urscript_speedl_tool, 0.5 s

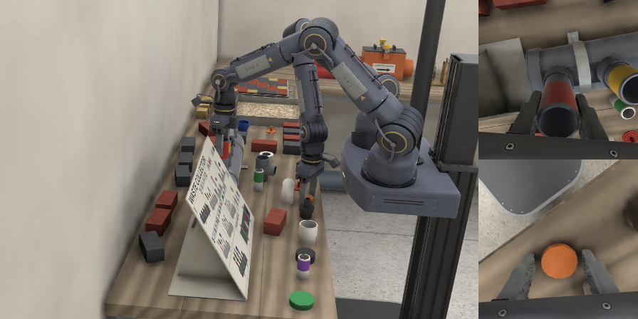R 263 839 1734, 0 100 0, -56 0 -83, 55. L -22 665 1677, -1 100 0, 33 0 94, 39. Base. Camera 859, 2 38 92, 100 -5 0

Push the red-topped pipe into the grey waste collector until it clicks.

speedl(in_tool([0.001, 0.000, 0.000, 0.00, 0.00, 0.00]), a=5) # right
rq_move(127) # right
speedl(in_tool([-0.001, -0.001, -0.002, 0.00, 0.00, 0.00]), a=5) # left
rq_move(187) # left
set_base([0.000, 0.000, 0.000])
